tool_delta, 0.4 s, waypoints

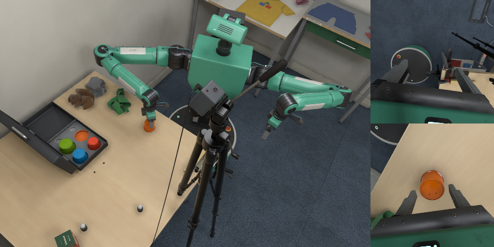R -64 1347 967, -1 100 0, 26 1 -96, 74. L 547 1127 800, 0 100 1, -64 0 -77, 110. Base. Camera 1418, 9 81 58, 99 -11 0

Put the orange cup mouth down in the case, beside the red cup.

R500500525500500500500 L500500500500500500500 B500500500
